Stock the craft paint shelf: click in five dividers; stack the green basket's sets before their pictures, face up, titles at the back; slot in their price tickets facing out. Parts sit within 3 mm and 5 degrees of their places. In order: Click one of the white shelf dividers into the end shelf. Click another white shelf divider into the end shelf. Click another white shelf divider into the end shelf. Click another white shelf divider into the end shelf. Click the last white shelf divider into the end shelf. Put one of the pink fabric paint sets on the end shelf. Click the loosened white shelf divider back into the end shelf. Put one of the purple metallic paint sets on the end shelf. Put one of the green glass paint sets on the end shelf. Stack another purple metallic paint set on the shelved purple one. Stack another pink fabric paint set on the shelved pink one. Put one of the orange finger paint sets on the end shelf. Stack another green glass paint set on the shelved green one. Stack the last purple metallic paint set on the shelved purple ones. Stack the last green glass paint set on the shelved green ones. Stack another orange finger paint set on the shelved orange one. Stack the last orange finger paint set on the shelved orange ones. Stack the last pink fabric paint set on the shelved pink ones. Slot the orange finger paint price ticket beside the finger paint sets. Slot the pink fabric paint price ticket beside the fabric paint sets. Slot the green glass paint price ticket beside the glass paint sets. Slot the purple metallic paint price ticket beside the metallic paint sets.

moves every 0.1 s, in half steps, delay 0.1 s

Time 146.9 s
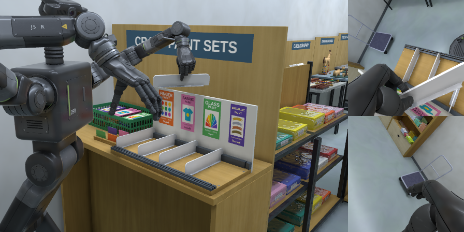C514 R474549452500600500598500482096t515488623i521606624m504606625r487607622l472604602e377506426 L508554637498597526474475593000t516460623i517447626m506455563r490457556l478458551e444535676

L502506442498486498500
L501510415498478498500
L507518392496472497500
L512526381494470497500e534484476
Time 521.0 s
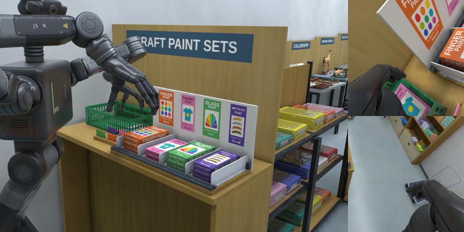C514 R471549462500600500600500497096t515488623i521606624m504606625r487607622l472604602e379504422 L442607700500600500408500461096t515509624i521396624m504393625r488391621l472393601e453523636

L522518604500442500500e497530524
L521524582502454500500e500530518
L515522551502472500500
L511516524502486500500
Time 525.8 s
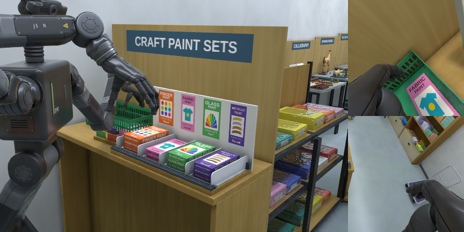C514 R471549462500600500600500497096t515488623i521606624m504606625r487607622l472604602e379505422 L441611718499600502420501440096t515515621i521391622m504390624r487390620l472392600e411612648

L485506480507572505500
L506508497508574503500e444486541
L523508511508576501500e428474557
L528508518508574501500e422460566
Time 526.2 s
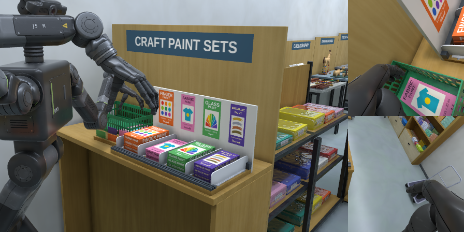C514 R471549462500600500600500497096t515488623i521606624m504606625r487607622l472604602e379505422 L439612715499600508401500485096t515515621i521391622m504390624r487390620l472392600e402612652

L522504517506574499500e429448565
L512500516506572497500e433438564
L500498512506560497500e443442551
L493500509505546497500e452450538
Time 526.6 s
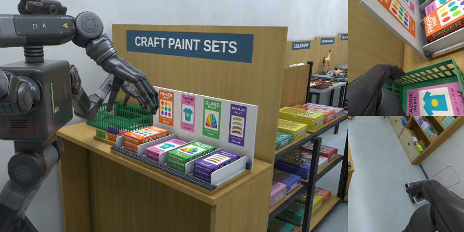C514 R471548462500600500600500497096t515488623i521606624m504606625r487607622l472604602e379505422 L442613718505599512406500535096t515515621i521391622m504390624r487390620l472392600e387602665

L493504505502528498500e467468522
L496506501502514500500
L500506498
L502502498500500500500
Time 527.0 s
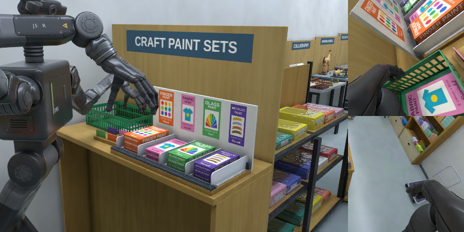C514 R471549462500600500600500497096t515488623i521606624m504606625r487607622l472604602e379504422 L441614720508599513414500551096t515515621i521391622m504390624r487390620l472392600e380595671

hold
hold
hold
L500500498500508500500
L500502498500516500500e497486510
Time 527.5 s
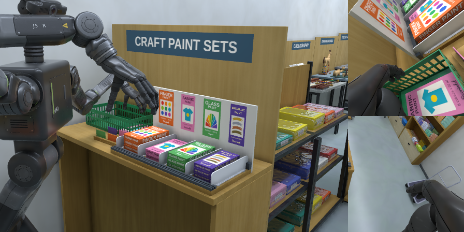C514 R471549462500600500600500497096t515488623i521606624m504606625r487607622l472604602e379504422 L441614720508599513414500551096t515515621i521391622m504390624r487390620l472392600e380595670

L500506498500526500500e492476515
L500514498500528500500e490470517
L500522498500522500500e494480511
L502532498500512500500
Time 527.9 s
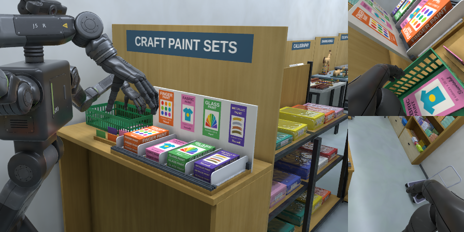C514 R471548462500600500600500497096t515488623i521606624m504606625r487607622l472604602e379504422 L441617720510599511424500565096t515515621i521391622m504390624r487390620l472392600e379591673

L502550498
L502566498
L500580498
L500580498
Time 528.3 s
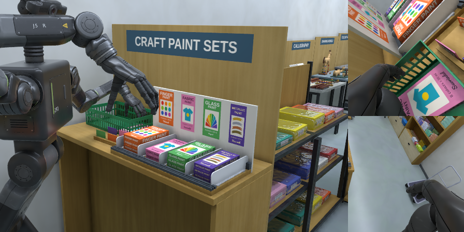C514 R471549462500600500600500497096t515488623i521606624m504606625r487607622l472604602e379504422 L441628720510599511426500567096t515515621i521391622m504390624r487390620l472392600e379592672

L502566498
L502550498
L502536498
L501528496
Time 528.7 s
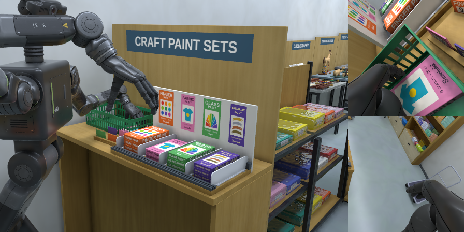C514 R471549462500600500600500497096t515488623i521606624m504606625r487607622l472604602e379504422 L441641720510599511426500567096t515515621i521391622m504390624r487390620l472392600e380596670

L502520498
L502514498
L502506500
hold
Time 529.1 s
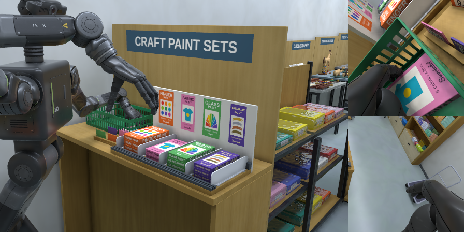C514 R471549462500600500600500497096t515488623i521606624m504606625r487607622l472604602e379504422 L441645720510599511426500567096t515515621i521390622m504390624r487390620l472392600e381597669

L500498498
hold
hold
L502498498t500495503i500505503m500506502r500505502l500505503
